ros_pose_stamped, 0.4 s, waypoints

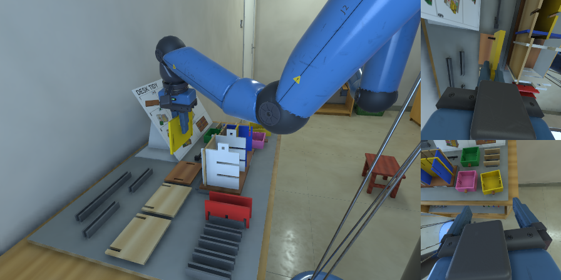R 304 -473 1000, 72 26 -64, 34 -94 1, 94. L 579 39 1007, 8 -17 -98, -99 -12 -6, 10. Base. Camera 188 583 1267, 43 -80 -42, -89 -46 -4
right_pose: {position: {x: 0.3040, y: -0.4734, z: 0.9996}, orientation: {x: -0.893, y: -0.158, z: -0.416, w: 0.070}}
right_gripper: {position: 0.0940}
left_pose: {position: {x: 0.5785, y: 0.0387, z: 1.0065}, orientation: {x: 0.744, y: -0.661, z: 0.087, w: 0.040}}
left_gripper: {position: 0.0099}
base: {forward: 0.0000, left: 0.0000, turn_left: 0.000}

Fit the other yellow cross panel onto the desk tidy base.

right_pose: {position: {x: 0.3038, y: -0.4733, z: 1.0001}, orientation: {x: -0.893, y: -0.158, z: -0.416, w: 0.070}}
left_pose: {position: {x: 0.5217, y: -0.0943, z: 1.0405}, orientation: {x: 0.756, y: -0.647, z: 0.092, w: 0.042}}
left_gripper: {position: 0.0000}
base: {forward: 0.0000, left: -0.0001, turn_left: 0.000}
